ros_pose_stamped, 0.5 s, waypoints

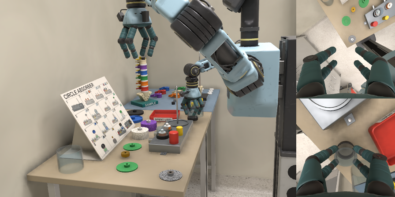R 317 -365 54, 0 0 -100, 85 -52 0, 33, tips 19 -24 130, 19 25 130, -19 25 130, -19 -25 130. L 382 258 424, 1 0 -100, -53 -85 -1, 42, tips 19 29 131, 19 -29 131, -19 -29 131, -19 29 131. Base. Camera 77 1169 506, 29 -93 -23, -96 -28 -5
right_pose: {position: {x: 0.3167, y: -0.3652, z: 0.0536}, orientation: {x: 0.872, y: 0.489, z: 0.001, w: 0.001}}
right_gripper: {position: 0.0328}
right_thumb: {thumb_x: 0.0191, thumb_y: -0.0241, thumb_z: 0.1301}
right_index: {index_x: 0.0186, index_y: 0.0248, index_z: 0.1303}
right_middle: {middle_x: -0.0186, middle_y: 0.0252, middle_z: 0.1303}
right_ring: {ring_x: -0.0186, ring_y: -0.0247, ring_z: 0.1303}
left_pose: {position: {x: 0.3825, y: 0.2580, z: 0.4245}, orientation: {x: -0.962, y: 0.274, z: -0.002, w: 0.002}}
left_gripper: {position: 0.0424}
left_thumb: {thumb_x: 0.0190, thumb_y: 0.0291, thumb_z: 0.1309}
left_index: {index_x: 0.0186, index_y: -0.0295, index_z: 0.1314}
left_middle: {middle_x: -0.0186, middle_y: -0.0292, middle_z: 0.1310}
left_ring: {ring_x: -0.0186, ring_y: 0.0290, ring_z: 0.1308}
base: {forward: 0.0000, left: 0.0000, turn_left: 0.000}

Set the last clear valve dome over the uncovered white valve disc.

right_pose: {position: {x: 0.3168, y: -0.3648, z: 0.1503}, orientation: {x: 0.872, y: 0.489, z: 0.001, w: 0.001}}
right_gripper: {position: 0.0181}
right_thumb: {thumb_x: 0.0186, thumb_y: -0.0130, thumb_z: 0.1273}
right_index: {index_x: 0.0186, index_y: 0.0080, index_z: 0.1254}
right_middle: {middle_x: -0.0186, middle_y: 0.0075, middle_z: 0.1248}
right_ring: {ring_x: -0.0186, ring_y: -0.0072, ring_z: 0.1248}
left_pose: {position: {x: 0.3825, y: 0.2589, z: 0.4243}, orientation: {x: -0.962, y: 0.274, z: -0.002, w: 0.002}}
left_gripper: {position: 0.0427}
left_thumb: {thumb_x: 0.0190, thumb_y: 0.0292, thumb_z: 0.1306}
left_index: {index_x: 0.0186, index_y: -0.0299, index_z: 0.1309}
left_middle: {middle_x: -0.0186, middle_y: -0.0288, middle_z: 0.1305}
left_ring: {ring_x: -0.0186, ring_y: 0.0292, ring_z: 0.1303}
base: {forward: 0.0000, left: -0.0013, turn_left: 0.000}
